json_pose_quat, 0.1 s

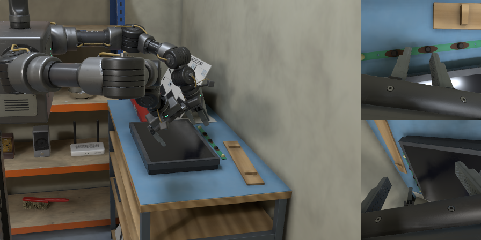R 542 -190 985, 52 36 -77, -82 -3 -57, 110. L 724 131 903, 47 -7 -88, -27 -96 -7, 33. Camera 263 -1584 1519, 19 93 -33, 98 -19 3
{"right": {"position": [0.542, -0.190, 0.985], "rotation": [0.328, -0.714, 0.613, -0.085], "gripper": 0.110}, "left": {"position": [0.724, 0.131, 0.903], "rotation": [0.001, 0.959, -0.139, 0.247], "gripper": 0.033}}

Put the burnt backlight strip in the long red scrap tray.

{"left": {"position": [0.741, 0.115, 0.893], "rotation": [0.015, 0.964, -0.076, 0.256]}}
